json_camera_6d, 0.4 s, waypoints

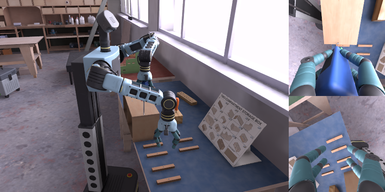R 103 219 981, 1 90 43, -99 -6 14, 50, tips 19 -34 131, 19 33 131, -19 33 131, -19 -33 131. L -2 -24 1273, -4 92 40, 97 -6 23, 15, tips 21 14 128, 19 -17 130, -19 -16 130, -19 16 129. Base. Camera 1735, -1 -90 -43
{"right": {"position": [0.103, 0.219, 0.981], "rotation": [-0.155, 0.425, -0.892, -0.988, -0.057, 0.144], "gripper": 0.050, "thumb": [0.019, -0.034, 0.131], "index": [0.019, 0.033, 0.131], "middle": [-0.019, 0.033, 0.131], "ring": [-0.019, -0.033, 0.131]}, "left": {"position": [-0.002, -0.024, 1.273], "rotation": [-0.233, -0.394, 0.889, 0.972, -0.059, 0.228], "gripper": 0.015, "thumb": [0.021, 0.014, 0.128], "index": [0.019, -0.017, 0.130], "middle": [-0.019, -0.016, 0.130], "ring": [-0.019, 0.016, 0.129]}, "base": [0.000, 0.000, 0.000]}

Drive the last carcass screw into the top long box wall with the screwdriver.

{"right": {"position": [0.104, 0.219, 0.980], "rotation": [-0.155, 0.426, -0.892, -0.988, -0.058, 0.144], "gripper": 0.051, "thumb": [0.019, -0.033, 0.131], "index": [0.019, 0.033, 0.131], "middle": [-0.019, 0.034, 0.132], "ring": [-0.019, -0.034, 0.131]}, "left": {"position": [-0.002, -0.014, 1.277], "rotation": [-0.227, -0.397, 0.889, 0.973, -0.058, 0.223], "gripper": 0.000, "thumb": [0.017, -0.023, 0.100], "index": [0.020, 0.035, 0.076], "middle": [-0.018, 0.035, 0.076], "ring": [-0.018, -0.035, 0.076]}, "base": [0.000, 0.000, 0.000]}
